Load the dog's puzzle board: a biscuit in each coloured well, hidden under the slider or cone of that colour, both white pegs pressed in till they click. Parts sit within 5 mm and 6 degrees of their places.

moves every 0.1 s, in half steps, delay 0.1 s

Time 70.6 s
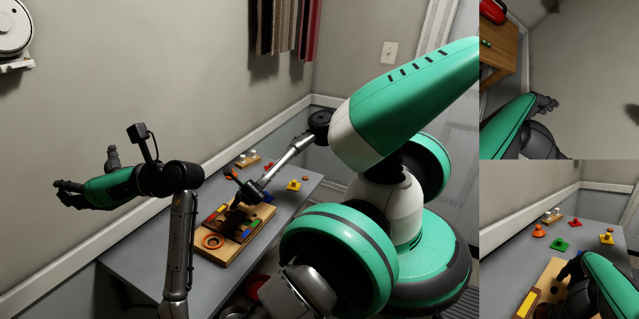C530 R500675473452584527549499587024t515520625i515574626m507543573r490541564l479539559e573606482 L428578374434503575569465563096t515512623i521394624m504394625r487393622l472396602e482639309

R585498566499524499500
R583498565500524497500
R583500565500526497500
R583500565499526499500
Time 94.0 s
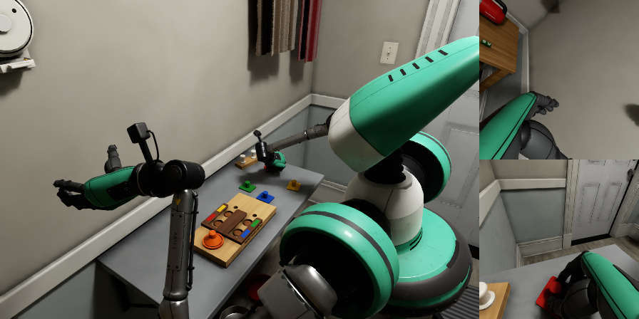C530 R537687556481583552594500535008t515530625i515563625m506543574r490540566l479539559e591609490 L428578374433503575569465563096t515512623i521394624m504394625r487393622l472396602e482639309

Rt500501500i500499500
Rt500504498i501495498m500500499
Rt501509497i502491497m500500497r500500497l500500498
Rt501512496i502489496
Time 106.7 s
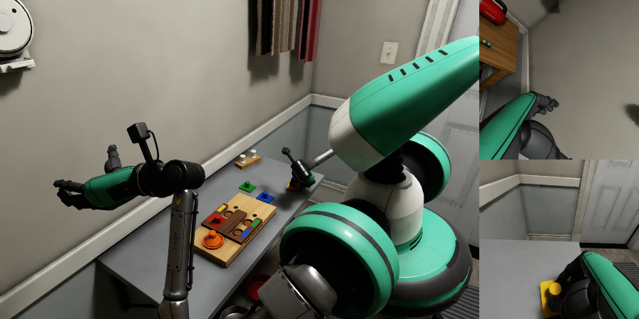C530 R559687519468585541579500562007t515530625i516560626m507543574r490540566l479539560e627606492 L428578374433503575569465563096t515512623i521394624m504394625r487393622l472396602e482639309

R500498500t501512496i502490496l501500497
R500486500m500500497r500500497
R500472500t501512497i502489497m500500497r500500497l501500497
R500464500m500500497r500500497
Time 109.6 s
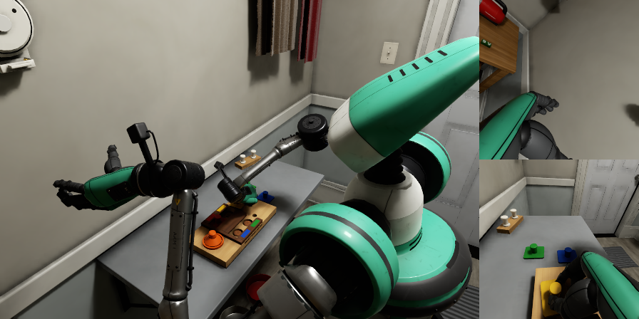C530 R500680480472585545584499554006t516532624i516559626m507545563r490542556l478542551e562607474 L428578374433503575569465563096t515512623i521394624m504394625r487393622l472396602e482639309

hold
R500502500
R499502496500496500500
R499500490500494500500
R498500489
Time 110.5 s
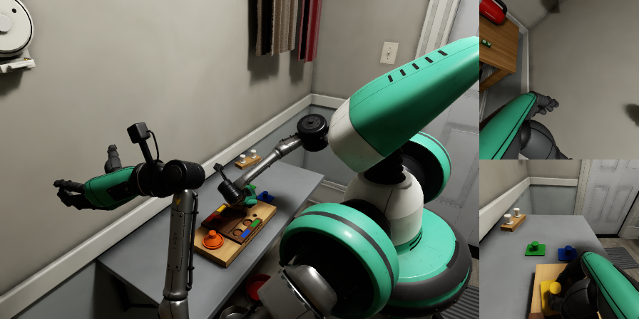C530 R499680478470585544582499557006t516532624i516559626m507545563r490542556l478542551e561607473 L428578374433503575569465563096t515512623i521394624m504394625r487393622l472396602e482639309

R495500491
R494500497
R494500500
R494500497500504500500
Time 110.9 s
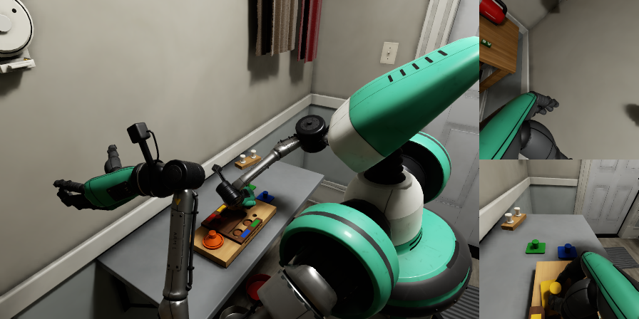C530 R498680476470585544582499557006t516532624i516559626m507545563r490542556l478542551e560607472 L428578374433503575569465563096t515512623i521394624m504394625r487393622l472396602e482639309

R495502491500508500500
R496502490500512500500
R498500489500512500500
R498500489500514500500
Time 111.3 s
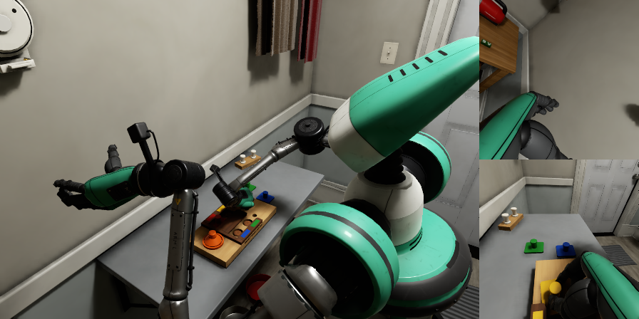C530 R497680475473585546585499553005t516532624i516560626m507545563r490542556l478542551e558608470 L429578374433503575569465563096t515512623i521394624m504394625r487393622l472396602e482639309

R499500490500514500500
hold
R500500494
hold
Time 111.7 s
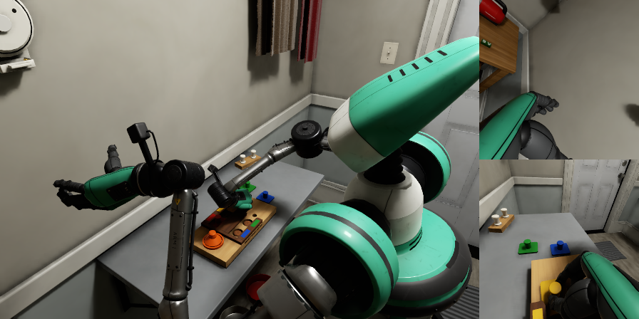C530 R497680473477585548589499545006t516532624i516560626m507545563r490542556l478542551e556610467 L428578374433503575569465563096t515512623i521394624m504394625r487393622l472396602e482639309

hold
R495500488500502500500
R488498478
R482498471500502500500
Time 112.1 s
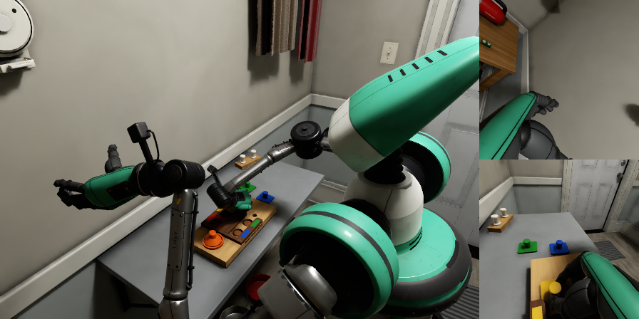C530 R496680472477585548590499544006t516532624i516560626m507545563r490542556l478542551e556610467 L429578374433503575569465563096t515512623i521394624m504394625r487393622l472396602e482639309

R479498468
R482500471
R485500478e488514481
R492500485
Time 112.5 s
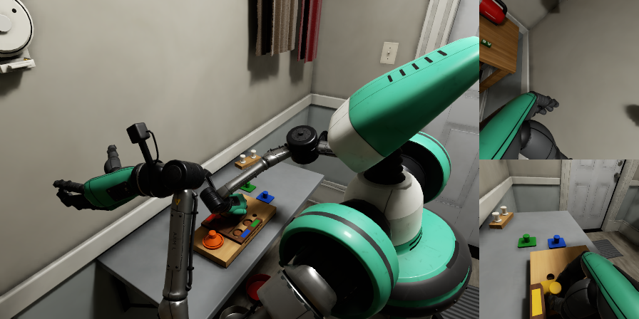C530 R492680466477585548590499544006t516532624i516559626m507545563r490542556l478542551e552611461 L428578374433503575569465563096t515512623i521394624m504394625r487393622l472396602e482639309

R497498494
hold
hold
Rt500508498i501491497r500501500
Rt500503499i500497499
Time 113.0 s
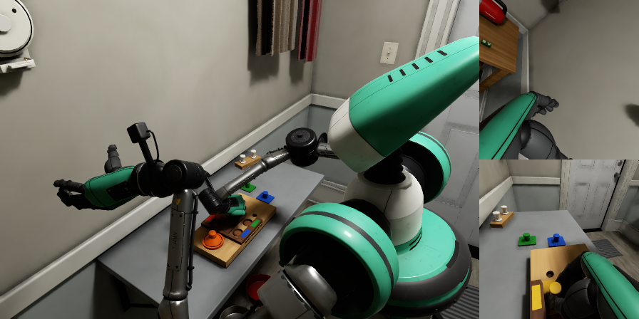C530 R491680465477585548590499544006t516532624i516560626m507545563r490542556l478542551e551613460 L428578374433503575569465563096t515512623i521394624m504394625r487393622l472396602e482639309

Rt500499500i500501500r500499500
Rt500499500i500501500r500499500
Rt500498500i500502500
Rt500498500i500502500
Rt500494500i500507500m500500502r500500501l500499501
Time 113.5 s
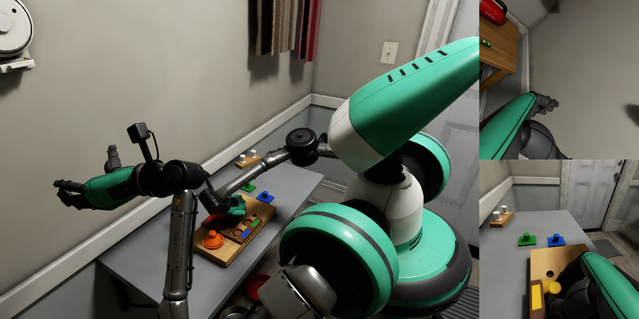C530 R491680465477585548590499544009t516530624i516562626m507545563r490542556l478542551e551613460 L428578374433503575569465563096t515512623i521394624m504394625r487393622l472396602e482639309

Ri499507500m500501504r500499504
Rt499497500m500499506l500499504
Rm499500506r500499507l501499503
R500496500t500499500i500501499l501499506
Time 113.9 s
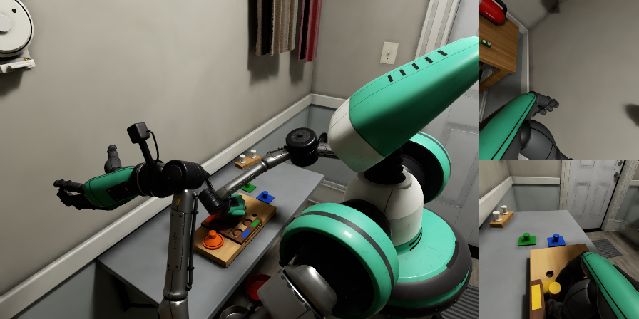C530 R491680465477585548590499544017t516525624i515569626m507545567r490541559l478541552e551613460 L428578374433503575569465563096t515512623i521394624m504394625r487393622l472396602e482639309

R501476501t500499500m500500502
R504456504500496500500i500501500m500500502r500500502l500499504e505458512
R515456513500482500500m500500502r500500502l500500502e516446529
R526468522500470500500m500500502
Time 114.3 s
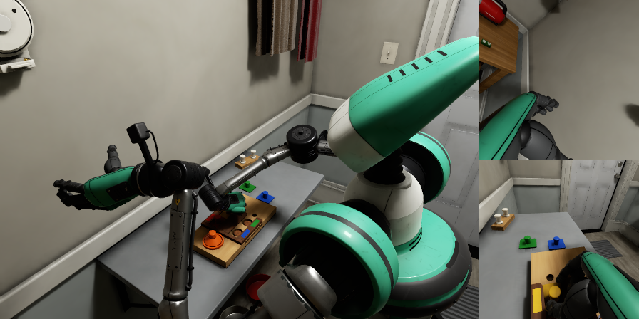C530 R492675465477585548589499545018t515524624i515570625m506544571r490540565l479539558e552609461 L428578374434503575569465563096t515512623i521394624m504394625r487393622l472396602e482639309

R533482530499464499500
R534488531499462499500
R534492531499462499500m500499501
R533494530501462499500
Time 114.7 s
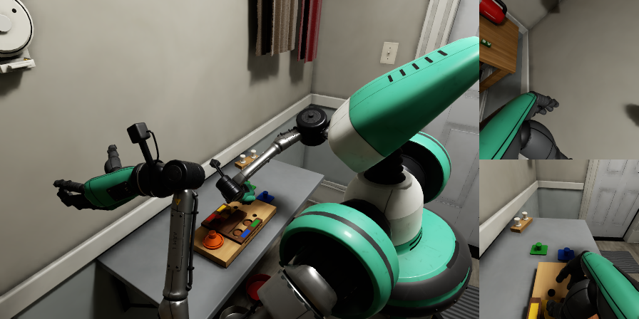C530 R497670470466585540575499566019t515524624i515571626m506544573r490540566l479539559e561599472 L428578374434503575569465563096t515512623i521394624m504394625r487393622l472396602e482639309

R533494530501462499500
R533496530499462499500m500500501
R532496533499462499500e573488542
R532498533500462500500
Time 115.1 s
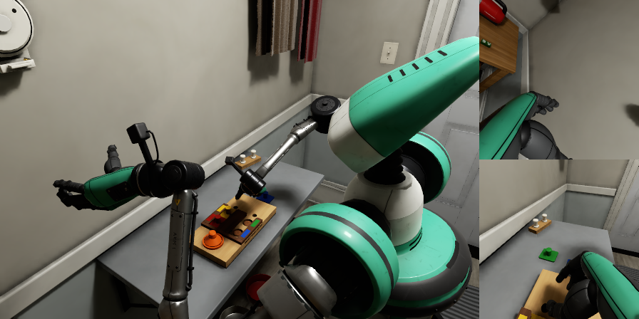C530 R504669476456585529554499584018t515524624i515571626m506543574r490540566l479539559e574593482 L428578374434503575569465563096t515512623i521394624m504394625r487393622l472396602e482639309

R532498533500462500500
R531498531500462500500
R531500531500462500500
R531500531500462500500
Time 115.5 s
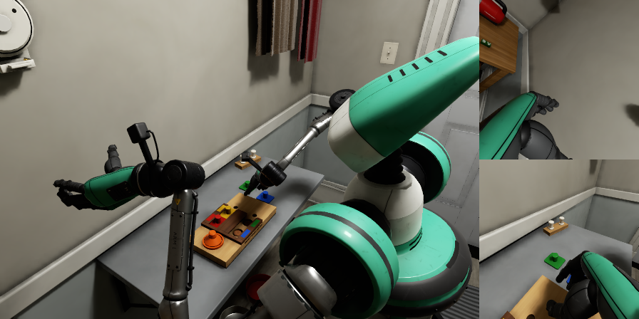C530 R510669483450585516528499596019t515524624i515571626m506543574r490540566l479539559e591591489 L428578374434503575569465563096t515512623i521394624m504394625r487393622l472396602e482639309

R530502530499462499500e603516518
R530504530499462499500e613538514
R528508531500462500500e607546505
R528510531500460500500e604546495
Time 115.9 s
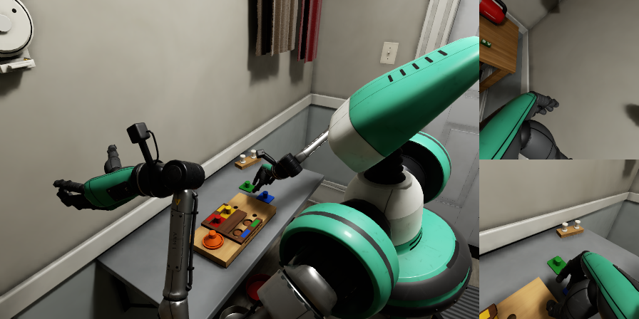C530 R516669489449586501500499600019t515524624i515571626m506543574r490540566l479539559e613594493 L428578374434503575569465563096t515512623i521394624m504394625r487393622l472396602e482639309

R527510530500460500500e597544488
R527510530501462501500e586538481
R527514530500462500500
R524518529499462499500
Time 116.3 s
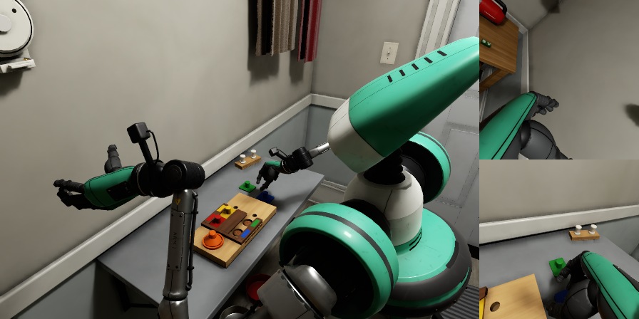C530 R522672494451586486471499596019t515524624i515571626m506543574r490540566l479539559e633603491 L428578374434503575569465563096t515512623i521394624m504394625r487393622l472396602e482639309

R523520528497462500500e540514485
R523520528499462501500
R523522525500462500500
R519518524500464500500
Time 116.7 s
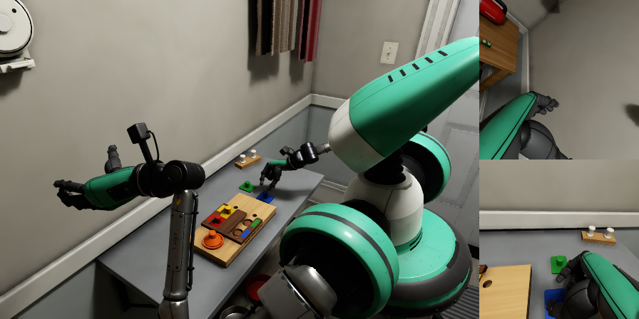C530 R528676500457586472445500584019t515524624i515571626m506543574r490540566l479539559e642606488 L428578374434503575569465563096t515512623i521394624m504394625r487393622l472396602e482639309

R515514519500472500500e501504499
R509510513501482501500
R507506505500490500500
hold
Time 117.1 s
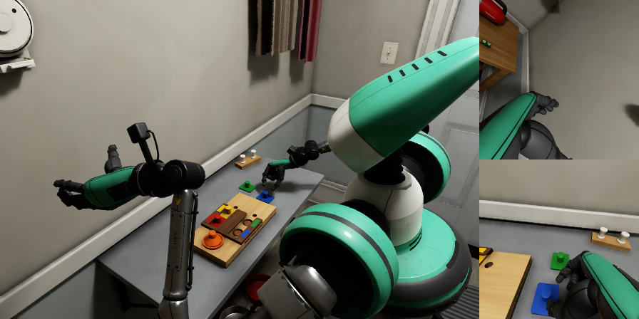C530 R531680504463586464430500571019t515524624i515571626m506543574r490540566l479539559e643606487 L428578374434503575569465563096t515512623i521394624m504394625r487393622l472396602e481639309

R500500500
hold
R499502499
R491516490
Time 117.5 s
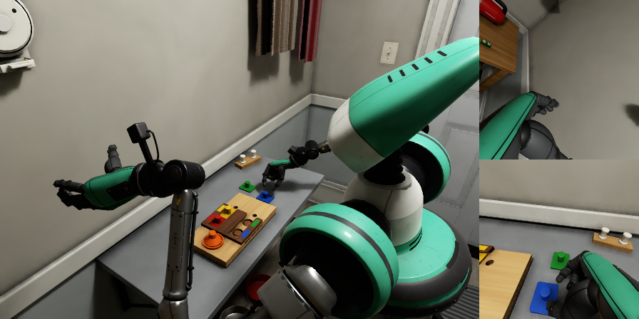C530 R531680504464586464428500570019t515524624i515571626m506543574r490540566l479539559e643606487 L428578374433503575569465563096t515512623i521394624m504394625r487393622l472396602e481639309

R480530481
R481534482
R488530490
R496518496
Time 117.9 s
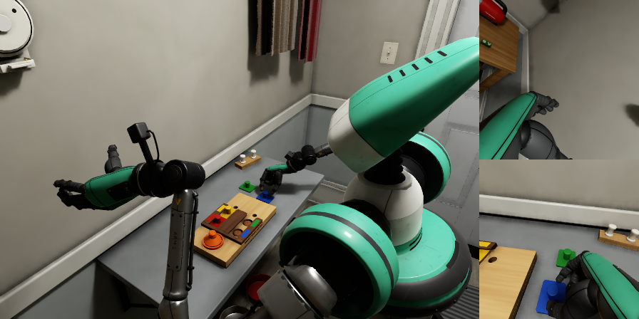C530 R528685501464586463428500570019t515524624i515571626m506543574r490540566l479539559e638607489 L428578374433503575569465563096t515512623i521394624m504394625r487393622l472396602e481639309

R499506499
hold
Rt500502500i500496500
Rt500505500i500494500
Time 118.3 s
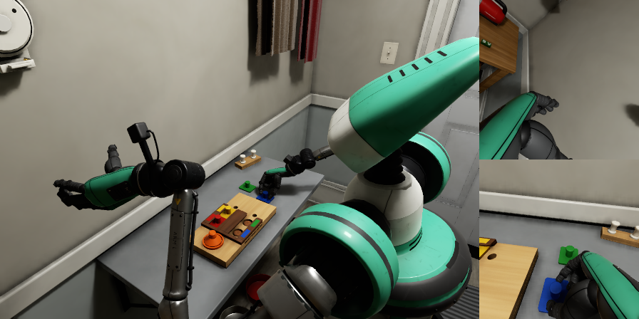C530 R527687500464586463428500570019t515524624i515571626m506543574r490540566l479539559e637608490 L429578374433503575569465563096t515512623i521394624m504394625r487393622l472396602e481639309

Ri500494500
Rt500504500i500494500
Rt500504500i500494500
Rt500504500i501494500
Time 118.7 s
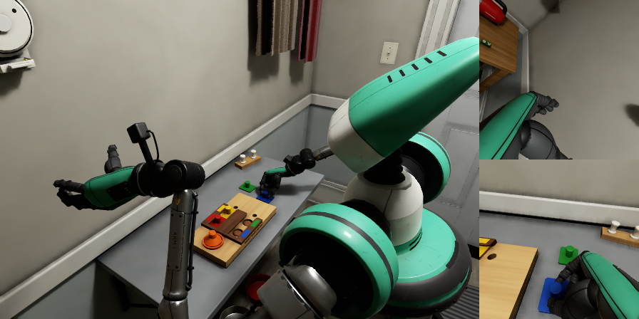C530 R527687500464586463428500570011t515528624i516564626m506544574r490540566l479539559e637608490 L428578374433503575569465563096t515512623i521394624m504394625r487393622l472396602e481639309

Rt500504500i501493500
Rt500501500i500496499
Rt500505498i500493497m500500499r500500499l500500499
Rt501510497i502490496m500500497r500500497l500500497
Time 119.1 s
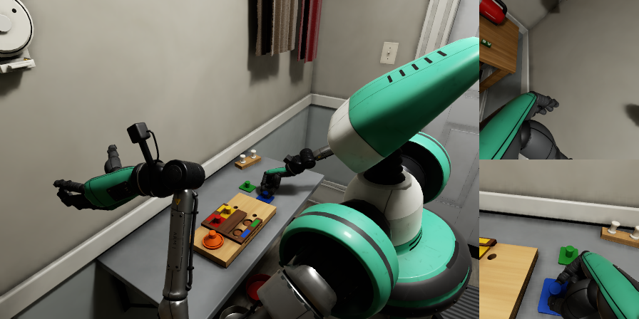C530 R527687500464586463428500570007t515530625i516560627m506544574r490540566l479539559e637608489 L428578374433503575569465563096t515512623i521394624m504394625r487393622l472396602e481639309

R500498500t501513496i502489496l501500497
R500486500m500500497r500500497
R500472500m500500497r500500497l501501498
R500464500m500500497l500500498
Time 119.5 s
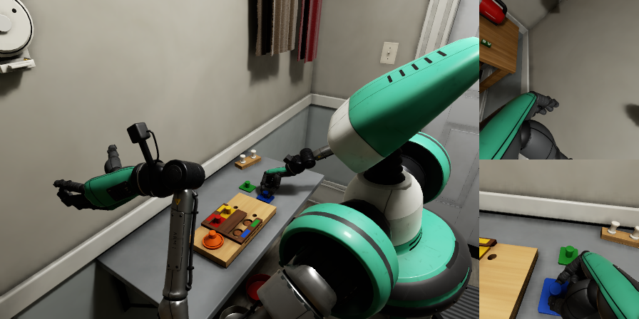C530 R527687500464586463428500570005t515531624i516559625m506544572r490540563l479539557e637607489 L428578374433503575569465563096t515512623i521394624m504394625r487393622l472396602e481639309

R500464500m500500497r500500497l500500498
R500478497m500500497r500500497l500500498
R500492500
Rm500500497r499501498l500501498
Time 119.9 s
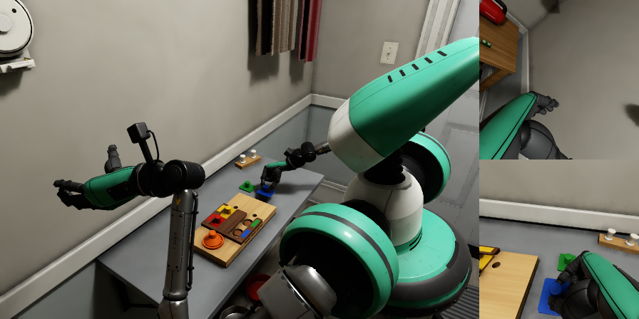C530 R527680500464586464429500570005t515531624i516559625m507544568r491540560l479540554e640606488 L429578374433503575569465563096t515512623i521394624m504394625r487393622l472396602e481639309

hold
R500498497500502500500m500500497r500501498
R499496493500510500500
R499494487500518500500m500501498r500501499l500501499
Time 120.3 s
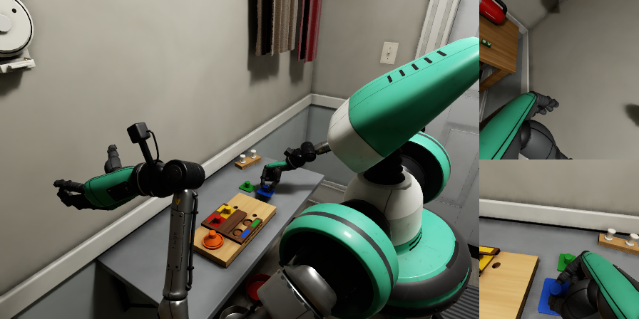C530 R527680500464586464429500570006t515531624i516559625m507544565r490541557l479541552e640606488 L428578374433503575569465563096t515512623i521394624m504394625r487393622l472396602e481639309

R497490479500526500500
R496486471500534500500
R494484470501540501500r500502499
R492486470501540501500
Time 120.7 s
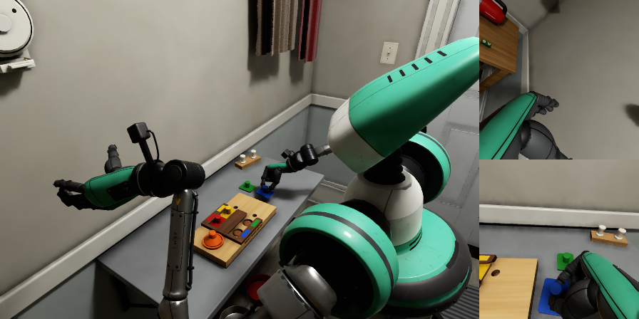C530 R527678496458586471443500582006t515531624i516559625m507545563r490542556l478542551e641608488 L428578374433503575569465563096t515512623i521394624m504394625r487393622l472396602e481639309

R490490468500540500500
R492492467500540500500
R492492467501540501500
R490494466501540501500e441500518
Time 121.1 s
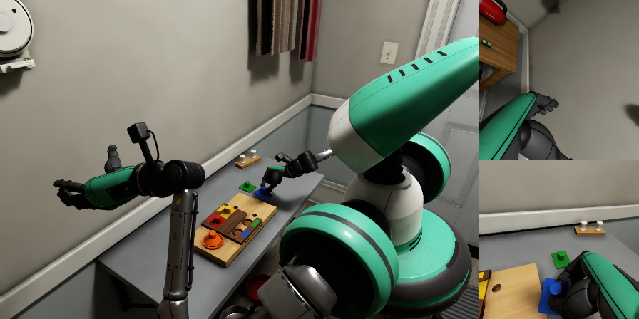C530 R525676490451586485469499595006t515531624i516559625m507545563r490543556l478542551e636609490 L428578374433503575569465563096t515512623i521394624m504394625r487393622l472396602e481639309

R492498464500540500500
R490500466499540499500
R490504463499538499500
R489504464500538500500
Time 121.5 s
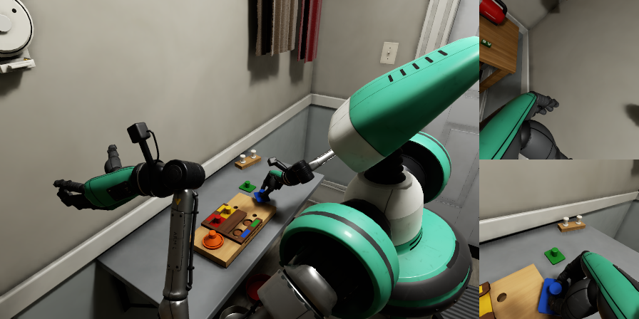C530 R523675484448585500498499600006t515531624i516559625m507545563r490543556l478542551e622610493 L428578374433503575569465563096t515512623i521394624m504394625r487393622l472396602e482639309

R489504464500540500500
R489504464499540499500
R489506464499540499500e407508487
R489510467499540499500e405492481
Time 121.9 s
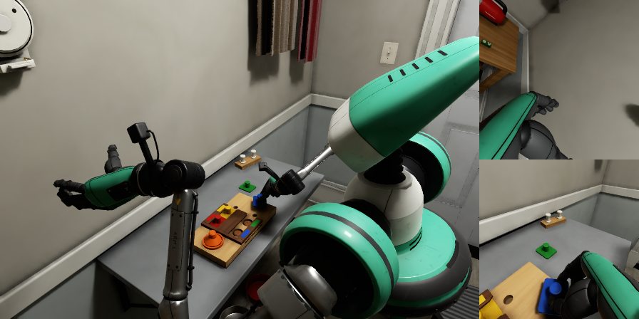C530 R520675477449585515526499596006t515531624i516559625m507545563r490543556l478542551e604615493 L428578374433503575569465563096t515512623i521394624m504394625r487393622l472396602e482639309

R489510470500538500500e411492476
R490512471501534499500e422496474
R493518477501526499500e442502477
R495518486500518500500t502512497e460502483
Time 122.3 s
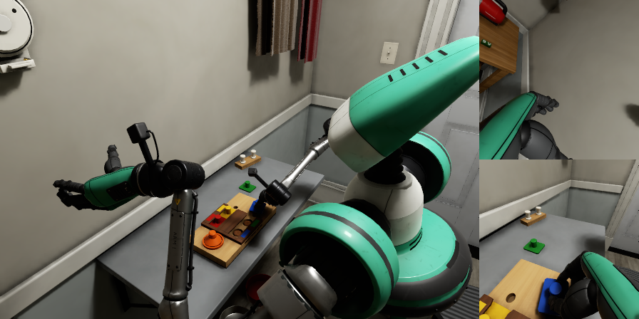C530 R518678470455585528552499586006t515531624i516559625m507545563r490543556l478542551e586614488 L428578374433503575569465563096t515512623i521394624m504394625r487393622l472396602e482639309

R499512493
hold
R500500500499500499500
hold
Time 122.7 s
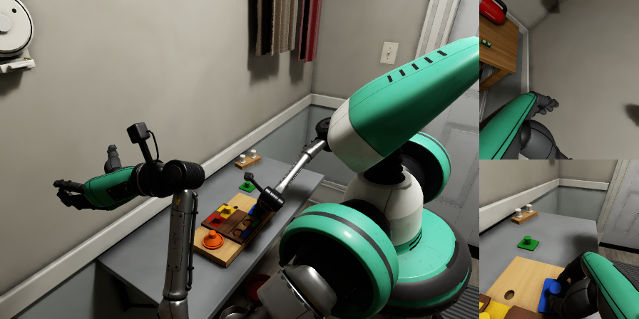C530 R518680469458585532559499581006t516531624i516559625m507545563r490543556l478542551e581614486 L428578374433503575569465563096t515512623i521394624m504394625r487393622l472396602e482639309

hold
hold
R500502497
R497502494500498500500e492490497
R495502491e487486495
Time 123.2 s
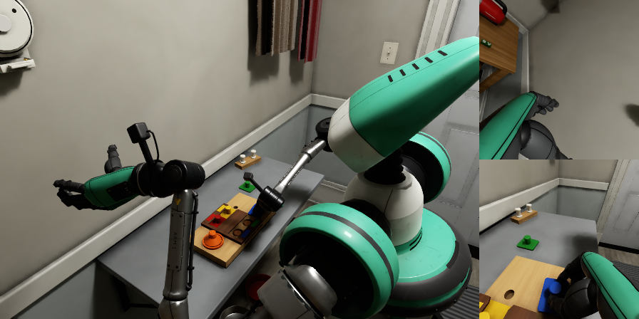C530 R518680468458585531559499581006t516532624i516559626m507545563r490543556l478542551e580614486 L428578374433503575569465563096t515512623i521394624m504394625r487393622l472396602e482639309

R493502490500498500500e483484494
R493502490e482486492
R492502488e482488492
R492500488e483488491
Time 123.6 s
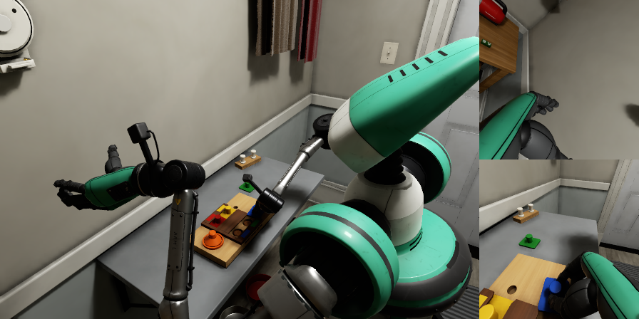C530 R517680466458585531558499582005t516532624i516560626m507545563r490543556l478542551e577611485 L429578374433503575569465563096t515512623i521394624m504394625r487393622l472396602e482639309

R493502490e483488491
R493502495e488486492
R494502500e489486494
R500500500e500502500
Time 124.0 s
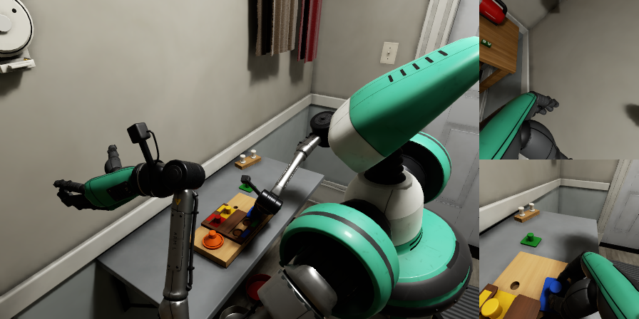C530 R515680465458585531558499582005t516532624i516560626m507545563r490543556l478542551e574608483 L429578374433503575569465563096t515512623i521394624m504394625r487393622l472396602e482639309

R500500500
hold
hold
hold
hold
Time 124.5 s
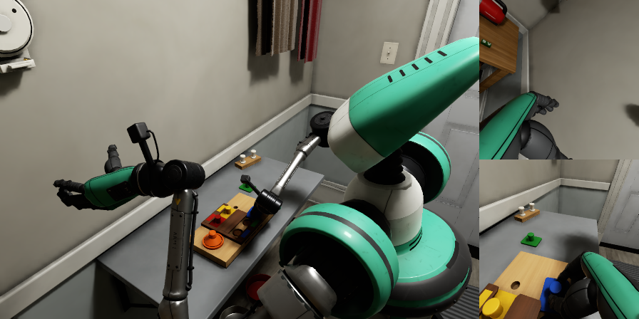C530 R515680465458585531558499582005t516532624i516560626m507545563r490543556l478542551e574608483 L429578374433503575569465563096t515512623i521394624m504394625r487393622l472396602e481639309

R504502510
R508502517t500510497i502487496e511486506
R512500519500498500500e511476506
R513498518e511476506
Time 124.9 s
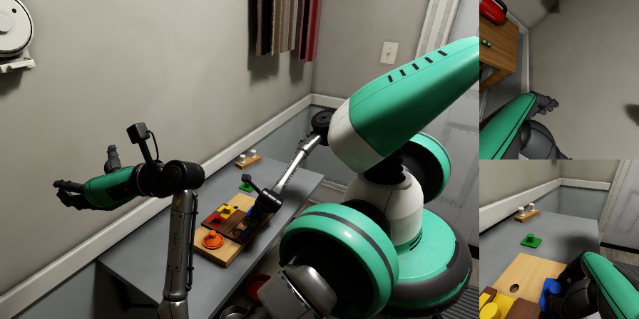C530 R516680467458585531557499582006t516531624i516559625m507545563r490543556l478542551e575607484 L428578374433503575569465563096t515512623i521394624m504394625r487393622l472396602e482639309

R509500513500498500500e507484505
R504504507500498500500e504496502
hold
hold
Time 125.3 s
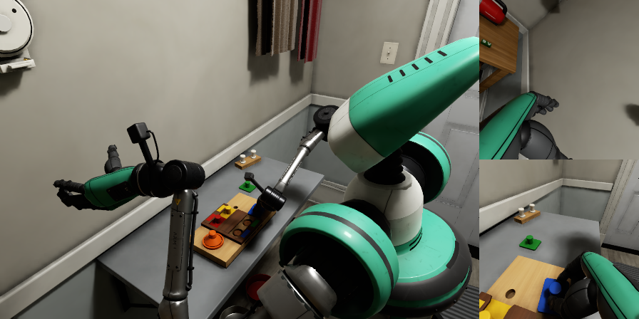C530 R518680469457585530556499583006t516531624i516559625m507545563r490543556l478542551e577604485 L428578374433503575569465563096t515512623i521394624m504394625r487393622l472396602e482639309

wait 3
R500502500
R499502496
R497502494
R499502493500498500500
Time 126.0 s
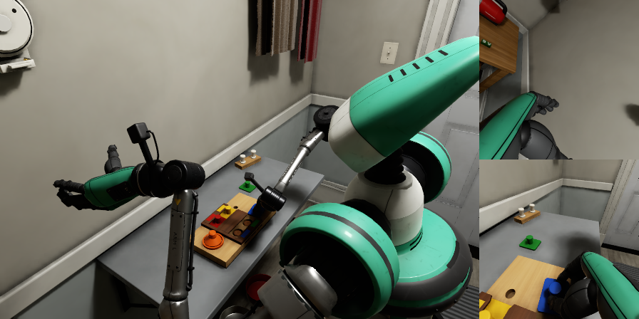C530 R518680469457585530556499583006t516531624i516559625m507545563r490543556l478542551e577604485 L428578374434503575569465563096t515512623i521394624m504394625r487393622l472396602e482639309

R496502490
R494502487
R494502487
R492502488
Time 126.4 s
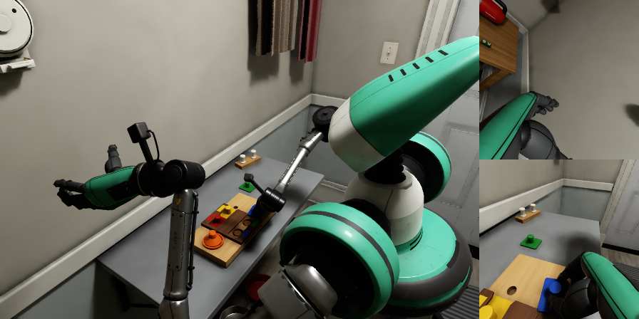C530 R517680467457585530556499583006t516532624i516559626m507545563r490543556l478542551e576604484 L429578374433503575569465563096t515512623i521394624m504394625r487393622l472396602e482639309

R492502488
R492500488
R493502493
R492502497
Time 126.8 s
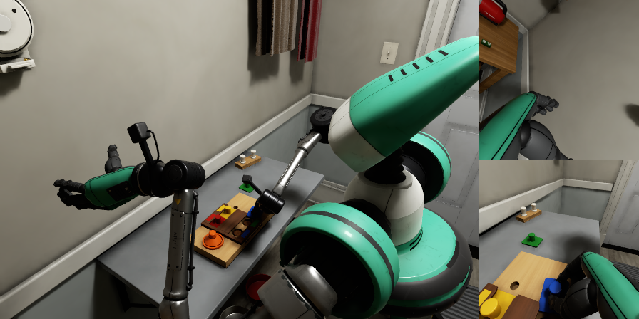C530 R516680465457585530556499583006t516532624i516559626m507545563r490543556l478542551e574604483 L429578374433503575569465563096t515512623i521394624m504394625r487393622l472396602e482639309

R493502495500504500500
R495502491500508500500e481496488
R496502490500512500500e475490485
R496502487500514500500e477492483
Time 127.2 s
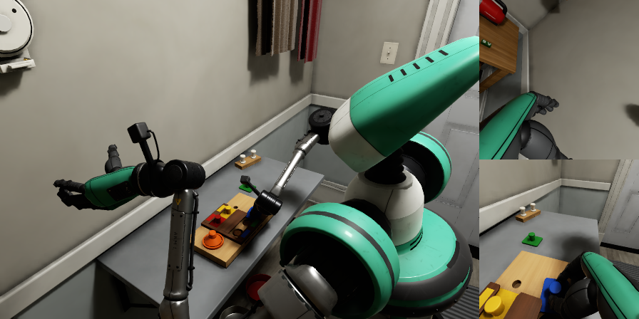C530 R515680464458585532558499581006t516532624i516559626m507545563r490543556l478542551e572604481 L429578374433503575569465563096t515512623i521394624m504394625r487393622l472396602e482639309

R496502487499514499500e478496485
R499500487499512499500e481496485
R500502492500508500500e489502491
R498500504500496500500e506500503
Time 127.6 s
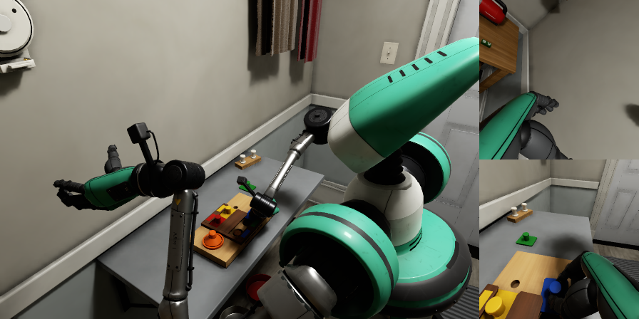C530 R514680463461585535565499576005t516532624i516559626m507545563r490543556l478542551e567603478 L429578374433503575569465563096t515512623i521394624m504394625r487393622l472396602e481639309

Re508500506
hold
hold
hold
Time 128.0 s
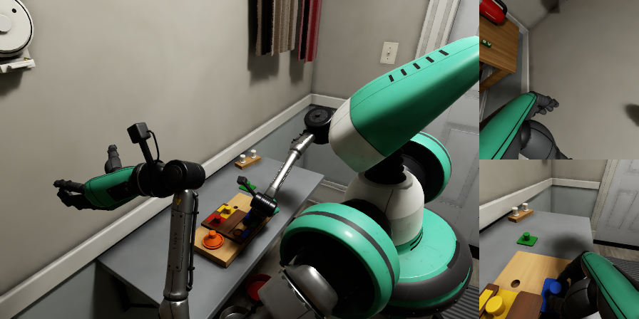C530 R514680463461585535564499577006t516532624i516559626m507545563r490543556l478542551e568603479 L429578374433503575569465563096t515512623i521394624m504394625r487393622l472396602e482639309

hold
R500500497500504500500e494496497
R499500493500508500500e485492489
R490500483500508500500e474488478
R480500469e469494472
